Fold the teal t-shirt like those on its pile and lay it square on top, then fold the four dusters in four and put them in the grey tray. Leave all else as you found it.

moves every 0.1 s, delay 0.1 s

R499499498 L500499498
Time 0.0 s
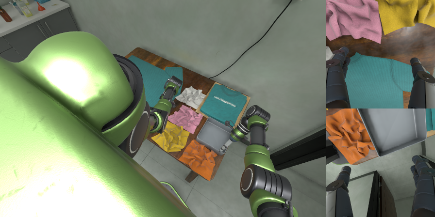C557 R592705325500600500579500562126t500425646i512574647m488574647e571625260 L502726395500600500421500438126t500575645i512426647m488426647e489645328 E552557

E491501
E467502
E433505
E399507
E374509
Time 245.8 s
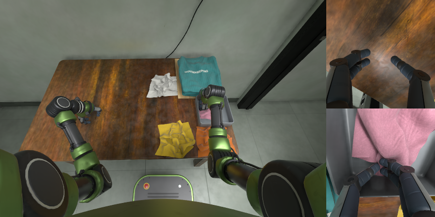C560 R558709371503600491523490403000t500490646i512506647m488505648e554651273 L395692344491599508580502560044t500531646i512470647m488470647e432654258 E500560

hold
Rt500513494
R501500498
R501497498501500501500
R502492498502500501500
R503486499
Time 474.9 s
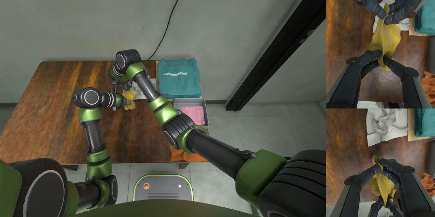C560 R453655373503599516600498497000t500493645i512505646m488504647e520623298 L452655349497588547600503500000t500509645i512495647m488494646e449652251 E500560

R486479504 L487479504502498501500
R489483503 L490483503
R493489502501499500500 L494489501
L497493500501500500500
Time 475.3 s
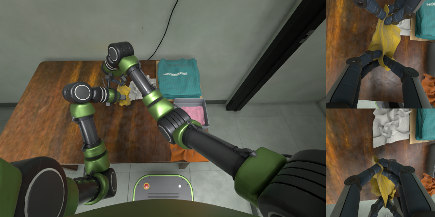C560 R448648375503598517600497499000t500493645i512505646m488504647e516618301 L448648351496587549600503502000t500509645i512495647m488494646e448651256 E500560

L500497499
hold
hold
hold
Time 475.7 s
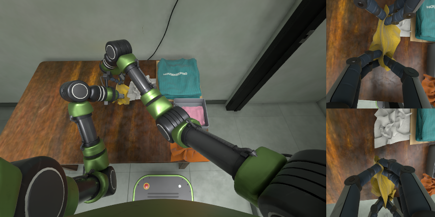C560 R447646376503598518600497500000t500493645i512505646m488504647e515617301 L447647351496587550600503502000t500509645i512495647m488494646e447651257 E500560

hold
hold
hold
hold
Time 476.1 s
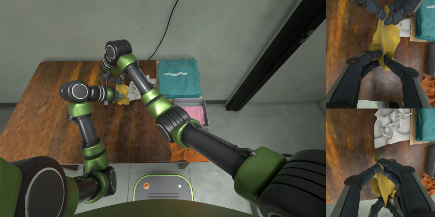C560 R447646376503598518600497500000t500493645i512505646m488504647e515617301 L447647351496587550600503502000t500509645i512495647m488494646e447651257 E500560

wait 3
Lt500488494m500494500
hold
Lm500494501
Lm500496501
hold
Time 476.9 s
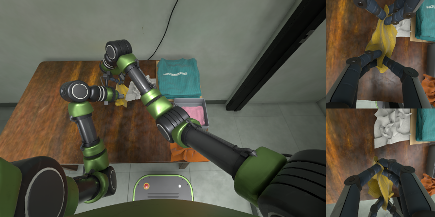C560 R447647376503598518600497500000t500493645i512505646m488504647e515617301 L447647351496587550600503502000t500507644i512494647m488488646e447651257 E500560

Lt500490496
hold
hold
hold
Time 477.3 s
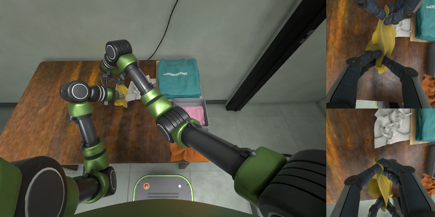C560 R447647376503598518600497500000t500493645i512505646m488504647e515617301 L447647351496587550600503502000t500506644i512494647m488486647e447651257 E500560

hold
hold
hold
hold
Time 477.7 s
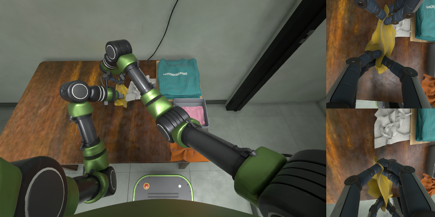C560 R447647376503598518600497500000t500493645i512505646m488504647e515617301 L447647351496587550600503502000t500506644i512494647m488485647e447651257 E500560

hold
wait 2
Lm500502500
Lm500510496
hold
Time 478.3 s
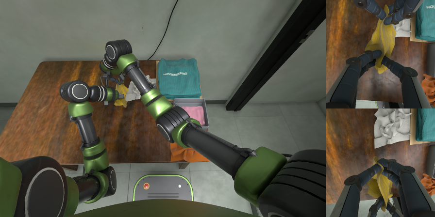C560 R447647376503598518600497500000t500493645i512505646m488504647e515617301 L447647351496587550600503502000t500506644i512494647m488486647e447651257 E500560

Lm500510496
Lm500510496
Lm500510496
Lm500510495
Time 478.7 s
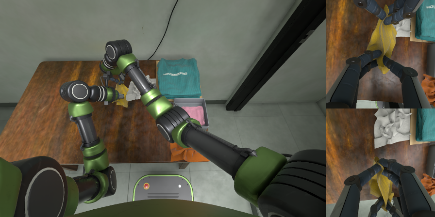C560 R447647376503598518600497500000t500493645i512505646m488504647e515617301 L447647351496587550600503502000t500507644i512494647m488491645e447651257 E500560

Lm500510495
hold
Lm500510495
hold
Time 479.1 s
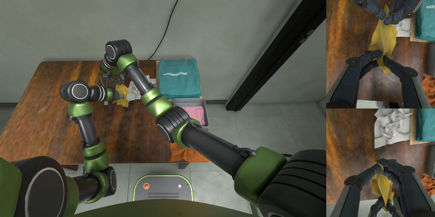C560 R447647376503598518600497500000t500493645i512505646m488504647e515617301 L447647351496587550600503502000t500507644i512494647m488492644e447651257 E500560

hold
hold
hold
hold
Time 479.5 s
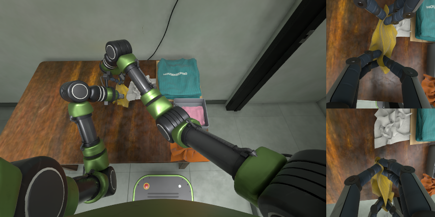C560 R447647376503598518600497500000t500493645i512505646m488504647e515617301 L447647351496587550600503502000t500507644i512494647m488492644e447651257 E500560

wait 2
Li500495499
hold
Li500495499m500510495
Li500496500
hold
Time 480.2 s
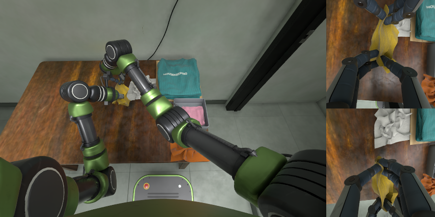C560 R447647376503598518600497500000t500493645i512505646m488504647e515617301 L447647351496587550600503502000t500505643i512487647m488492644e447651257 E500560

hold
hold
hold
hold
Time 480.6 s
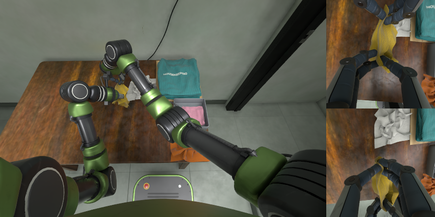C560 R447647376503598518600497500000t500493645i512505646m488504647e515617301 L447647351496587550600503502000t500505643i512485647m488493644e447651256 E500560

hold
hold
hold
hold
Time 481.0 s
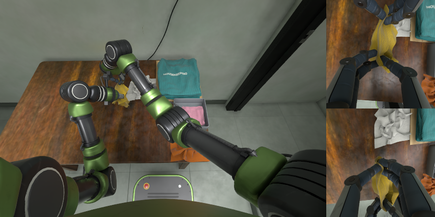C560 R447647376503598518600497500000t500493645i512505646m488504647e515617301 L447647351496587550600503502000t500505643i512485647m488493644e447651256 E500560

hold
hold
hold
hold
R498502497 L498502498t500505502i500506499m500495502
